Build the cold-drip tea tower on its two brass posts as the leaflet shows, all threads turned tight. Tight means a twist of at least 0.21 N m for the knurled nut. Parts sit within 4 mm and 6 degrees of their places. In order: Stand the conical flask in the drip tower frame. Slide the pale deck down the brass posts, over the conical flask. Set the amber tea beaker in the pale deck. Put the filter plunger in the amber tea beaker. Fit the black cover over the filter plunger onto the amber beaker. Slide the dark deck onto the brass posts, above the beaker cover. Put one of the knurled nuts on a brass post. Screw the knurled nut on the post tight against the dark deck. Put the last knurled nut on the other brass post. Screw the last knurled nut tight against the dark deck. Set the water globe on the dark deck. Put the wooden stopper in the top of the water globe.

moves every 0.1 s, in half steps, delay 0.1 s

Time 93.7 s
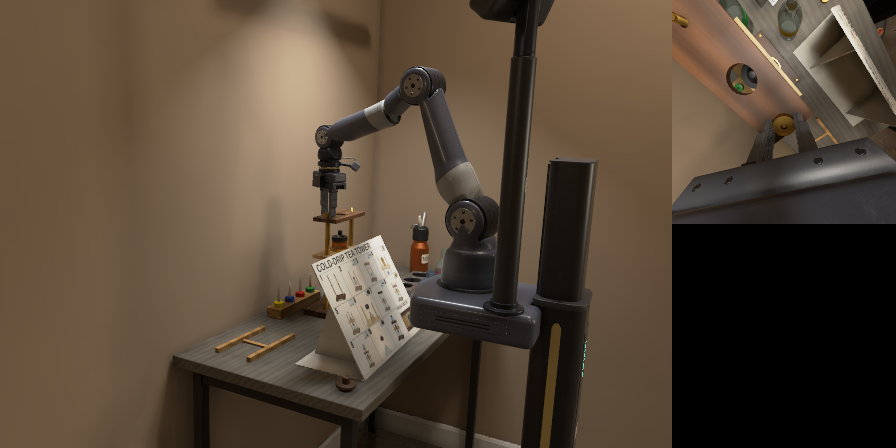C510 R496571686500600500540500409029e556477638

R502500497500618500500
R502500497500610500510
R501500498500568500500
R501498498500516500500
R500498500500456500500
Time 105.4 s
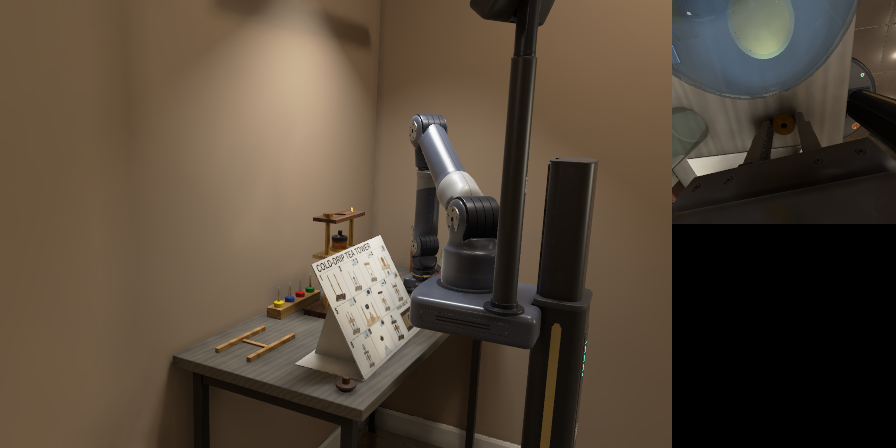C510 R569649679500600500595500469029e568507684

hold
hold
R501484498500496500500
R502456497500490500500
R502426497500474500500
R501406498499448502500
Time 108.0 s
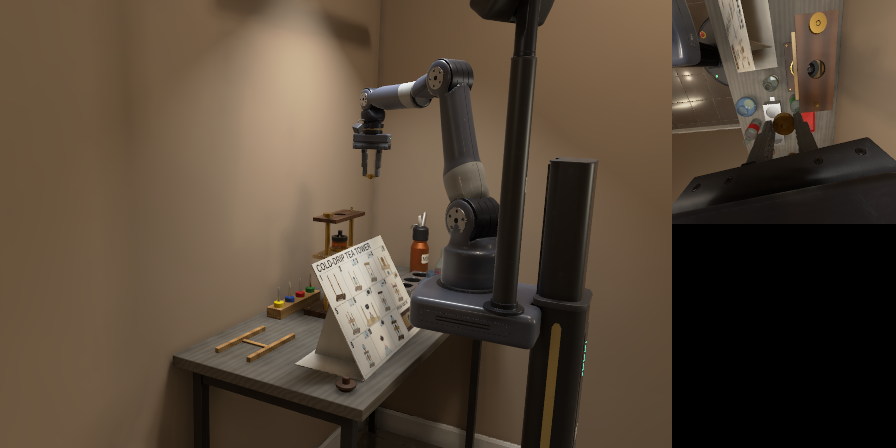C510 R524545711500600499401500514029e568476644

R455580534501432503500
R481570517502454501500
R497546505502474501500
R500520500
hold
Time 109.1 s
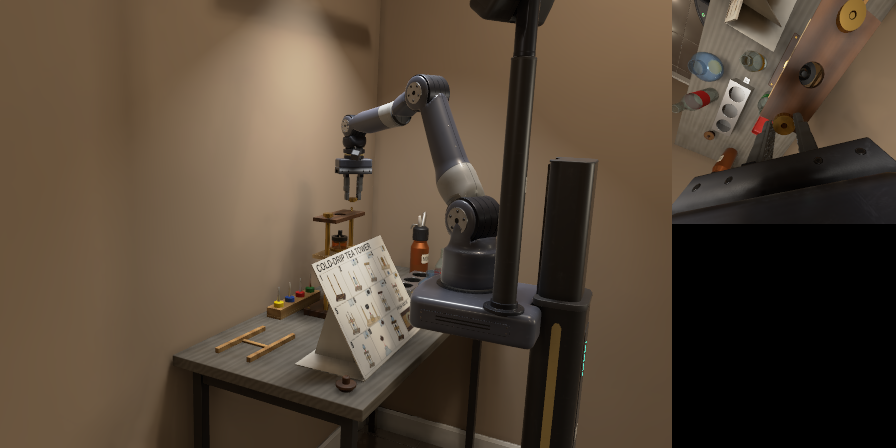C510 R515564719500600499405500468029e561482652

R502516501
R503512499
R501512498
R501510498
R501506498
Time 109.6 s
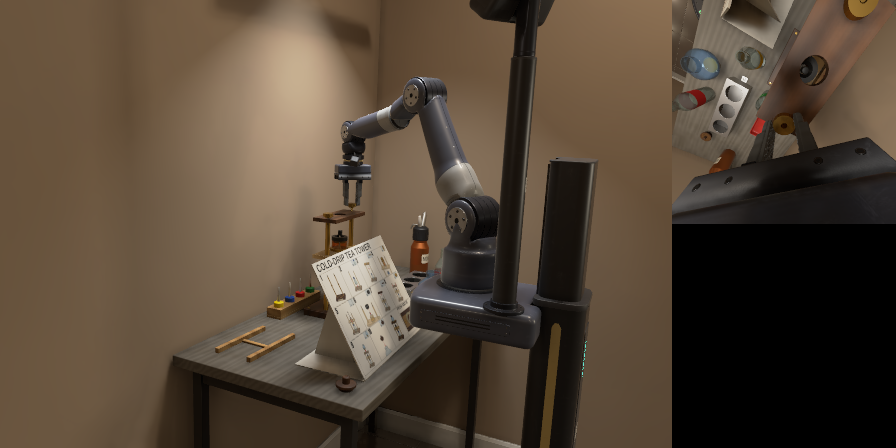C510 R515569720500600500405500468029e560483654

hold
hold
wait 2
R501502498
R501506498500508500504
R499506497500550500500
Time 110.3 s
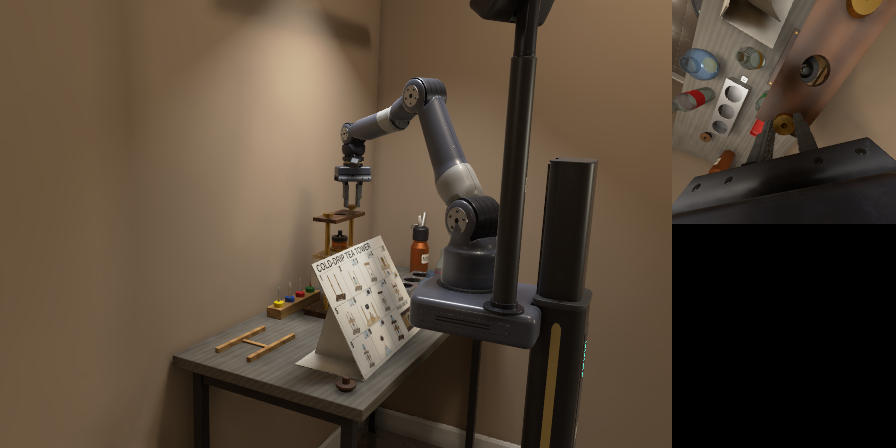C510 R515570720500600500405500469029e560483655

R499504497501594498500
R499504497501616498500
R499504497498618499500
R499504497498618499500
R499504497501622498500
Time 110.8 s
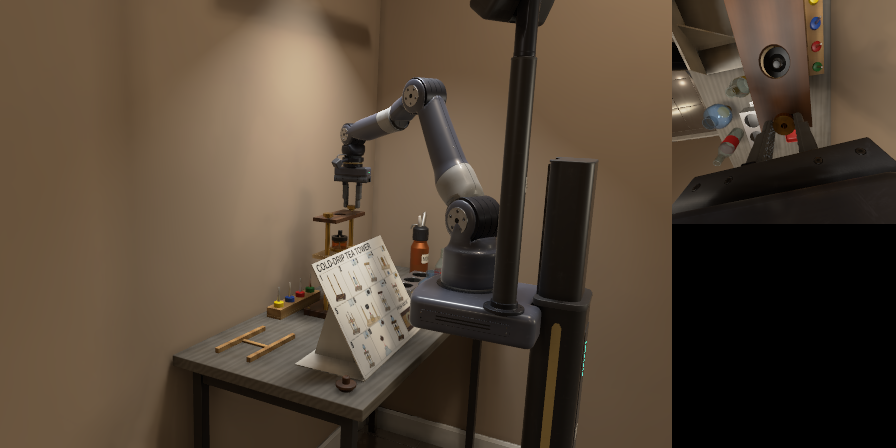C510 R515570720500600500417500555029e560483655

R499504497501620498500
R499504497500620500500
R499504497498620499500
R499504497498620499500
R499504497500618500500
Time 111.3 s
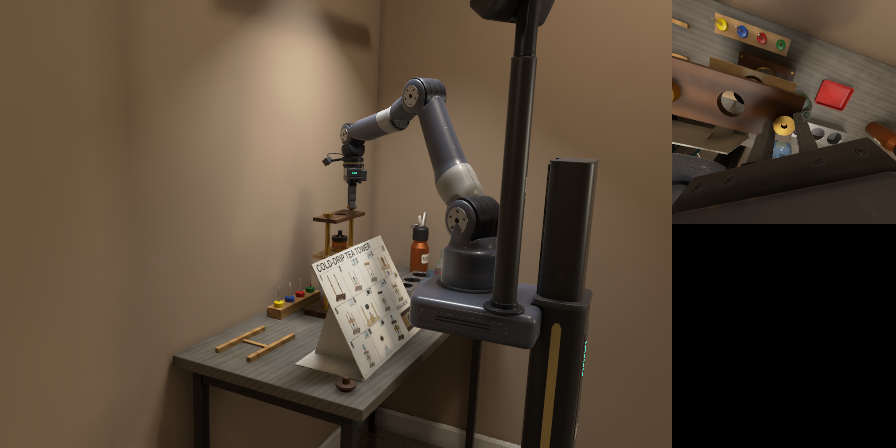C510 R515570720501600500513500599029e559483655

R499504497500620500500
R499504497500620500500
R499504497500620500500
R499504497500620500500
R499504497498620499500
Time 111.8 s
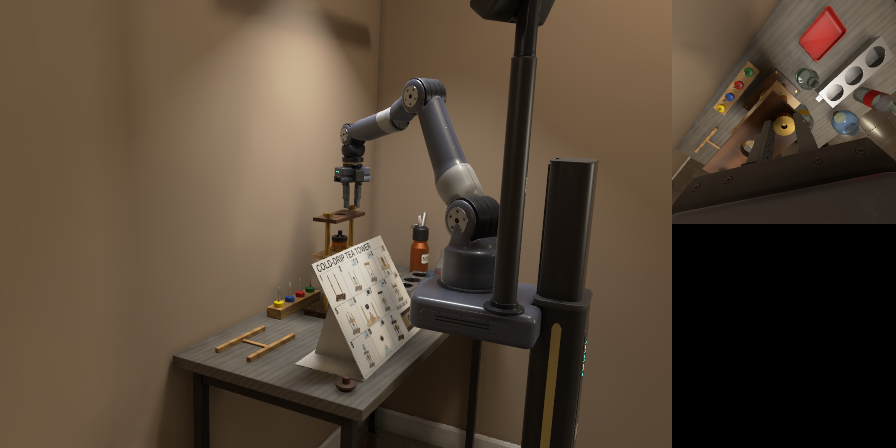C510 R515570721500600500590500543029e559483655

R499504497498620499500
R500504496501620498500
R500504496501620498500
R500504496500620500500
R499504497500620500500
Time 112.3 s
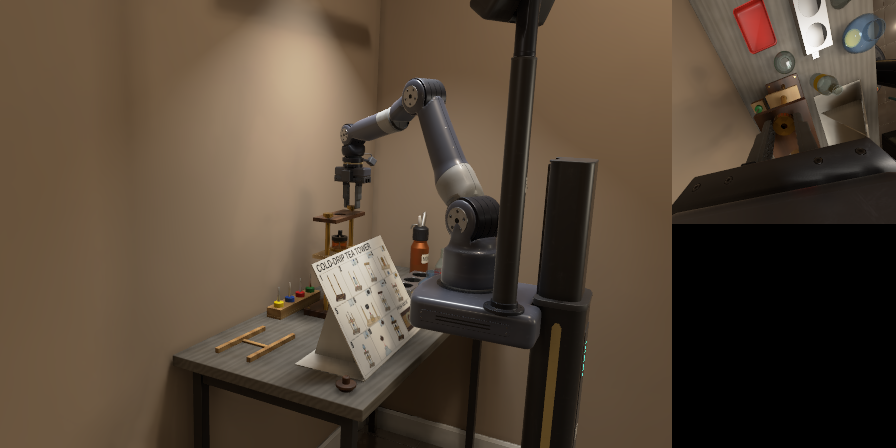C510 R515570720500600500572500430029e559483655

R501502498501622498500
R504502498499620497500
R502502497501620498500
R502502497501620498500
R502502497499610497512
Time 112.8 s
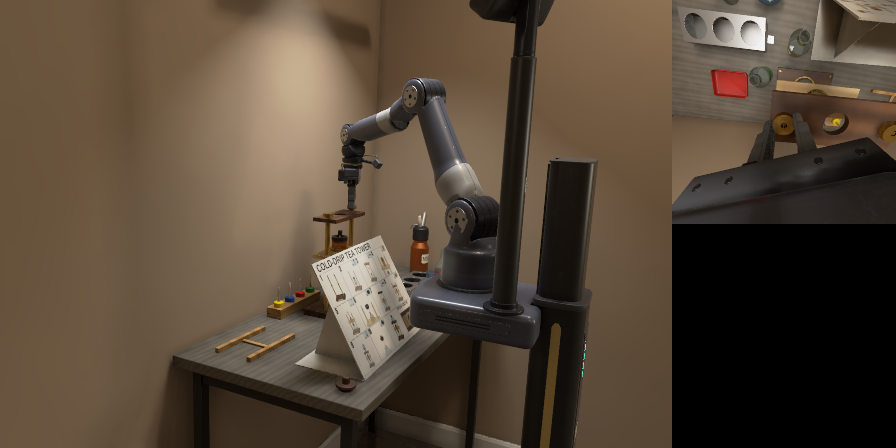C510 R515570720500600500469500405027e559483655

R502502497498570499500
R501500498500516500500
R501498498500454500500
R501498498500406500500
R500498500499384502500
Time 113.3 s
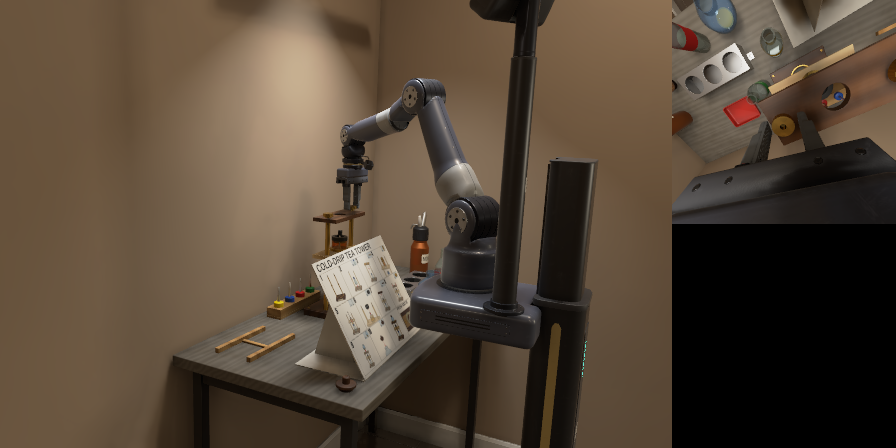C510 R515571720501600499454500411039e559484655

R500498500499382502500
R503500499499380502500
R503500499499380502500
R501498498499382502500
R501498498499382502500
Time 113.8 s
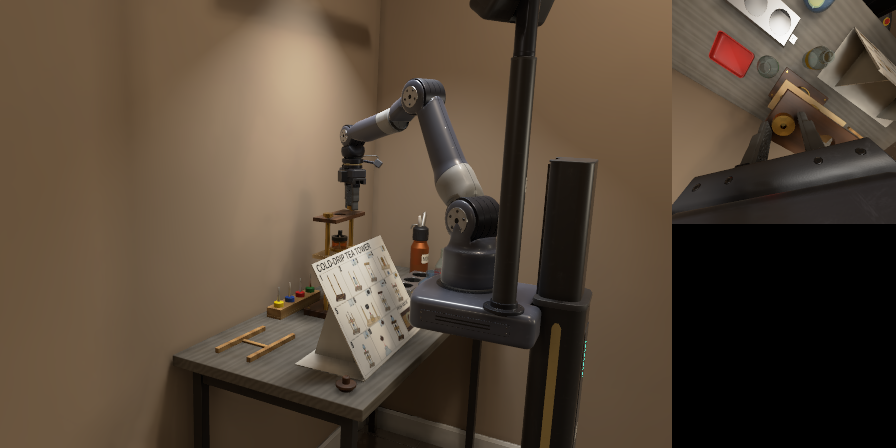C510 R515571720500600500559499419039e559484655

R501498498499382502500
R503500499499380502500
R503500499499380502500
R501498498499382502500
R500498500499382502500
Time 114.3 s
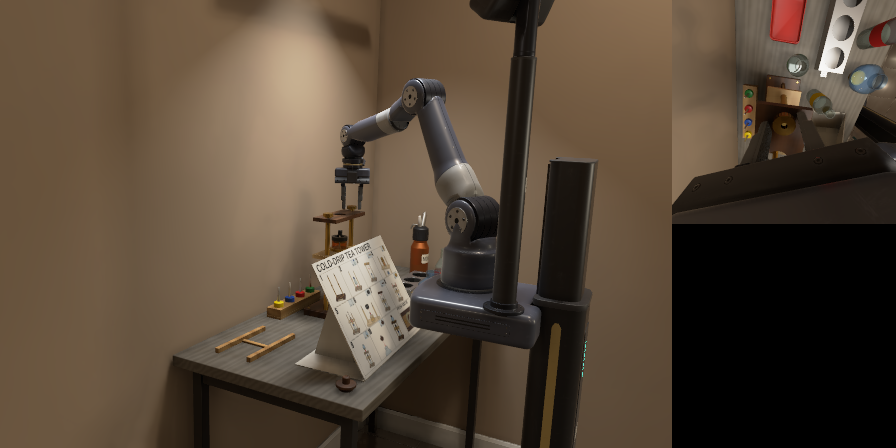C510 R515571720500600499599500517039e559484655

R500498500499382502500
R503500499499382502500
R503500499499382502500
R501498498499380502500
R501498498501382503500
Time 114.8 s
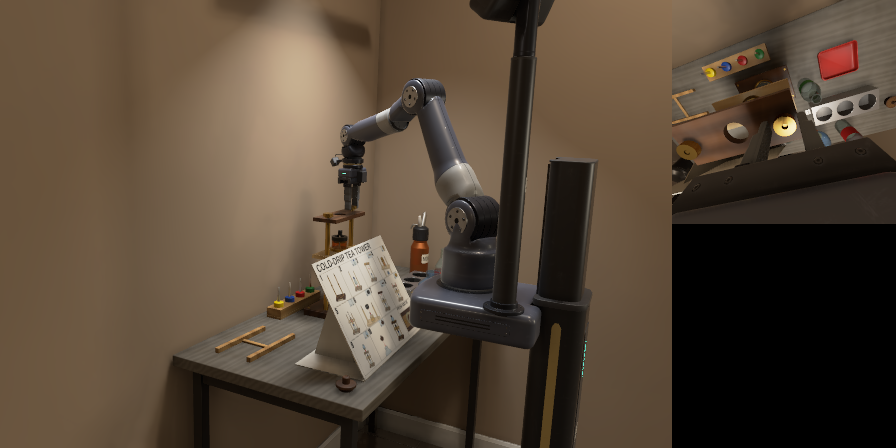C510 R515571720500600499529501596039e559484655

R501500498501382503500
R503500499500382500500
R501498498500382500500
R501498498499382502500
R501498498499382502500
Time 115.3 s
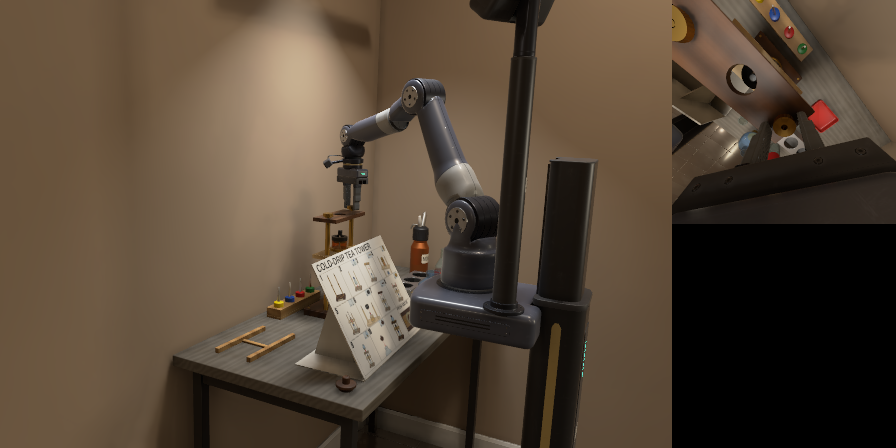C510 R515571720500600499427501568039e559484655

R502500501499382502500
R500500500499382502500
R501498498499390502500
R501498498501430503500
hold
